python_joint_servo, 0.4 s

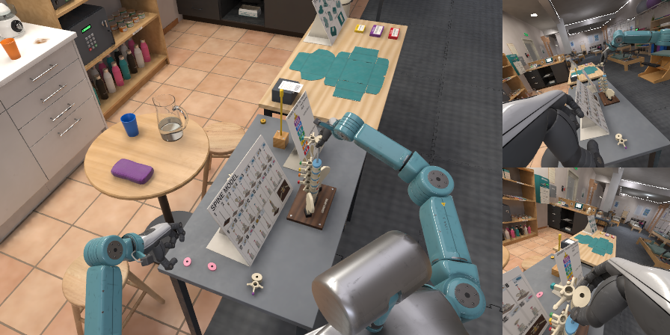R joints 115 31 -88 60 64 -72 87, 751 -270 1083, 32 31 -89, 69 -72 0, 37, tips 15 20 124, 24 73 125, 6 72 125. L joints 106 72 -65 90 125 -81 -2, 488 312 1119, -21 -43 -88, -81 57 -9, 30, tips 16 -16 107, 16 -78 107, 6 -43 74. Torso joints 221. Base. Camera -106 329 1988, 66 -25 -71, -39 -92 -4
right.servo_j([2.011, 0.548, -1.534, 1.053, 1.118, -1.257, 1.512])
right.gripper.move(0.037)
right.move_thumb(0.015, 0.020, 0.124)
right.move_index(0.024, 0.073, 0.125)
right.move_middle(0.006, 0.072, 0.125)
left.servo_j([1.847, 1.252, -1.138, 1.572, 2.183, -1.414, -0.026])
left.gripper.move(0.030)
left.move_thumb(0.016, -0.016, 0.107)
left.move_index(0.016, -0.078, 0.107)
left.move_middle(0.006, -0.043, 0.074)
torso.move(0.221)
base.move(0.000, 0.000, 0.000)

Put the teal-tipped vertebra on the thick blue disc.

right.servo_j([1.913, 0.590, -1.544, 1.139, 1.046, -1.195, 1.596])
right.gripper.move(0.023)
right.move_thumb(0.016, 0.033, 0.122)
right.move_index(0.023, 0.066, 0.124)
right.move_middle(0.006, 0.066, 0.123)
left.move_thumb(0.015, -0.015, 0.108)
left.move_middle(0.006, -0.043, 0.073)
